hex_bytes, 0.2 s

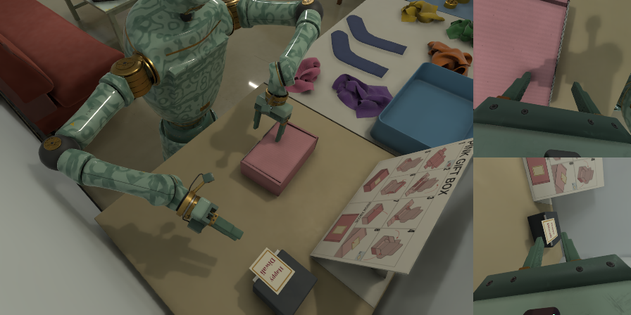R -26 669 229, 84 34 -43, 26 -94 -23, 35. L 78 713 595, -16 96 -21, -76 1 65, 81. Base. Camera 1597, -3 82 57, 100 3 0

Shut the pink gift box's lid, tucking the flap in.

7CF7AB8C9800800800AF18028047FD7F37F67FE3BF800800800
